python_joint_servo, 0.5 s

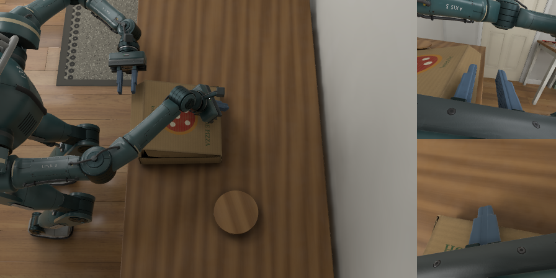R joints 93 0 -91 46 -105 54 29, 708 43 59, 60 25 -76, 38 -93 -1, 0. L joints 48 57 -50 115 -33 43 -77, 408 68 130, 1 -100 -3, -100 -1 -9, 30. Torso joints 259. Base. Camera 655 -727 1586, 0 40 -92, 100 0 0
right.servo_j([1.624, 0.004, -1.595, 0.802, -1.833, 0.947, 0.513])
right.gripper.move(0.000)
left.servo_j([0.845, 1.003, -0.876, 2.000, -0.576, 0.758, -1.343])
left.gripper.move(0.030)
torso.move(0.259)
base.move(0.000, 0.000, 0.000)

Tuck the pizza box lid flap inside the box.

right.servo_j([1.625, 0.011, -1.596, 0.816, -1.834, 0.950, 0.521])
left.servo_j([0.870, 0.965, -0.906, 2.007, -0.617, 0.717, -1.307])
